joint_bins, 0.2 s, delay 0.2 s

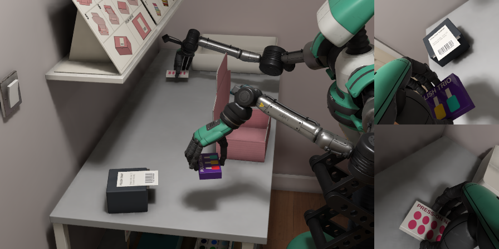R joints 66 44 -18 56 6 -84 79, 641 -613 848, 24 -5 -97, 1 -100 5, 48, tips 16 12 124, 21 76 125, 4 75 125, -13 73 122, -28 73 109. L joints 89 73 -61 112 68 -75 39, 562 307 947, 1 0 -100, -100 -1 -1, 54, tips 15 -8 124, 21 -77 125, 4 -77 125, -13 -77 122, -28 -90 109. Torso joints 162. Base. Camera 631 1572 1706, -1 -89 -45, -100 2 -2

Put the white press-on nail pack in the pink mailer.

109 135 136 167 142 119 120 88 128 128 128 128 128 128 128 128 128 128 128 128 128 128 128 128 128 128 128 128 128 128 104 128 128 128 128 128 128 128 128 128 128 128 128 128 128 128 128 128 128 128
